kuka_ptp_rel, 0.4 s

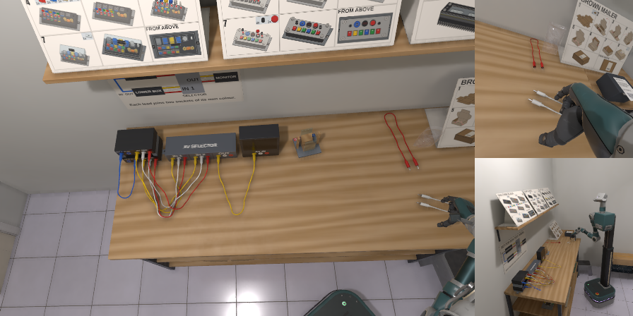R joints -10 -7 75 117 29 -75 -8, 206 -495 60, 22 15 -96, 52 -85 -2, 54, tips 15 0 124, 15 95 125, 6 43 74, -10 40 66, -21 39 59. Torso joints 853. Base. Camera 342 190 1276, 38 -18 -91, -60 -79 -10

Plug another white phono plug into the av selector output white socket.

PTP_REL {A1 -0.60, A2 1.46, A3 -2.26, A4 -1.10, A5 -1.15, A6 -1.30, A7 2.35}
GRIP(54.1)
